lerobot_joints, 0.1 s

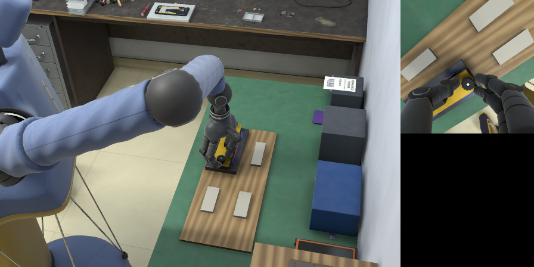R joints 123 20 -123 116 -58 18 -29, 660 -26 889, 0 1 -100, -85 -53 -1, 30, tips 0 -27 177, 15 25 178, -15 25 178. Torso joints 567. Camera 577 -1273 2140, 1 74 -68, 100 -6 -5
{"j1.pos": 122.7, "j2.pos": 19.5, "j3.pos": -123.2, "j4.pos": 116.3, "j5.pos": -57.8, "j6.pos": 18.2, "j7.pos": -28.7, "grip.pos": 20, "thumb_x.pos": 0.0, "thumb_y.pos": -27.0, "thumb_z.pos": 176.8, "index_x.pos": 15.2, "index_y.pos": 25.2, "index_z.pos": 178.1, "middle_x.pos": -15.2, "middle_y.pos": 25.3, "middle_z.pos": 178.0, "t1.pos": 566.8}

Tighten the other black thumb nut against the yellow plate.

{"j1.pos": 124.3, "j2.pos": 18.6, "j3.pos": -125.4, "j4.pos": 116.4, "j5.pos": -55.2, "j6.pos": 19.1, "j7.pos": -52.6, "grip.pos": 19, "thumb_x.pos": 0.0, "thumb_y.pos": -27.1, "thumb_z.pos": 176.8, "index_x.pos": 15.2, "index_y.pos": 25.0, "index_z.pos": 178.1, "middle_x.pos": -15.2, "middle_y.pos": 24.8, "middle_z.pos": 177.8, "t1.pos": 566.5}
